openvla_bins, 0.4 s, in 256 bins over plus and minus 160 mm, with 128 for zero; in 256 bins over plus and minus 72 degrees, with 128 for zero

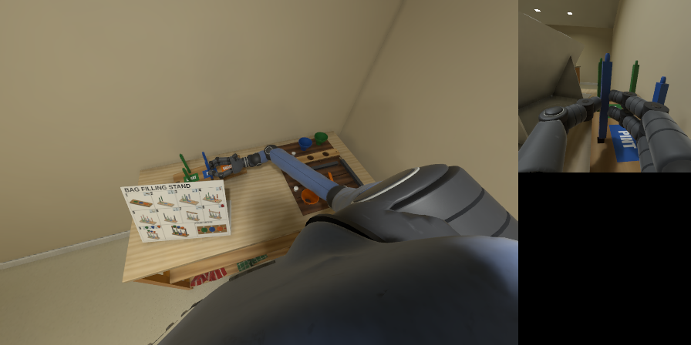R -263 -14 952, -96 23 -16, -28 -76 58, 8, tips 0 -16 176, 15 15 177, -15 15 178. Base. Head -31 53. Camera 867, 0 -60 -80

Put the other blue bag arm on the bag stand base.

129 134 133 129 128 129 0 128 128 128 128 128 128 128 128 128 128 128 128 128 128
